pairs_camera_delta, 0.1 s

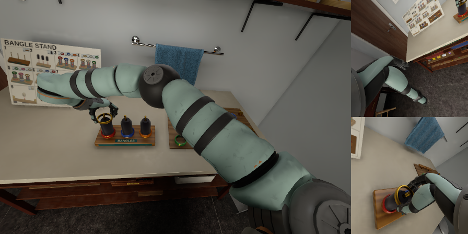R -282 1 544, -17 70 69, 68 -42 60, 52, tips 13 7 105, 17 71 105, 4 72 105. L -480 209 -8, -14 74 66, 58 60 -55, 81, tips 13 10 103, 18 -89 104, 3 -90 105. Base. Head -37 31. Camera 522, 14 -74 -66

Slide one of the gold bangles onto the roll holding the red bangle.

R: position x=-4 y=+23 z=+20 rotation rx=+0.9 ry=-0.5 rz=+0.7 grip=-15 thumb thumb_x=+2 thumb_y=+22 thumb_z=-3 index index_x=-1 index_y=-19 index_z=-3 middle middle_x=+0 middle_y=-3 middle_z=-1 | L: position x=+0 y=+0 z=+0 | base forward=+0 left=+0 turn_left=+0.0 | head pan=+0.1 tilt=+0.0
